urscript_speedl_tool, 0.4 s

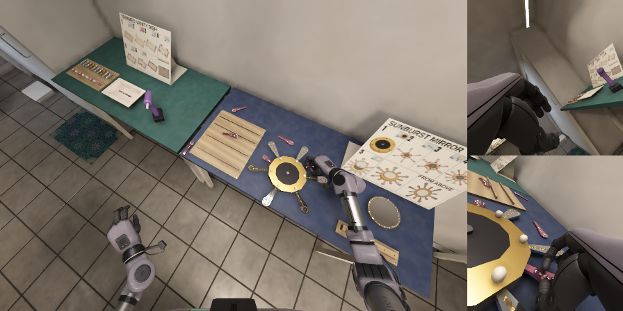R 399 783 288, -22 95 21, -25 -27 93, 6, tips 15 31 108, 22 59 110, 5 45 63, -12 43 56, -28 40 51. L -400 643 42, -44 64 63, 37 77 -53, 34, tips 15 -22 125, 23 -72 125, 5 -72 125, -11 -40 66, -27 -38 59. Base. Head 0 66. Camera 786, 0 91 41, 100 0 0

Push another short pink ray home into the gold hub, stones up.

speedl(in_tool([0.009, -0.002, 0.002, 0.00, 0.00, 0.00]), a=5) # right
rq_move(255) # right
set_thumb([0.000, 0.000, 0.000]) # right
set_index([0.000, 0.000, 0.000]) # right
set_middle([0.000, 0.000, 0.000]) # right
set_ring([0.000, 0.000, 0.000]) # right
set_little([0.000, 0.000, 0.000]) # right
speedl(in_tool([0.000, 0.000, 0.000, 0.00, 0.00, 0.00]), a=5) # left
rq_move(163) # left
set_thumb([0.000, 0.000, 0.000]) # left
set_index([0.000, 0.000, 0.000]) # left
set_middle([0.000, 0.000, 0.000]) # left
set_ring([0.000, 0.000, 0.000]) # left
set_little([0.000, 0.000, 0.000]) # left
set_base([0.000, 0.000, 0.000])
set_head([0.00, 0.00])
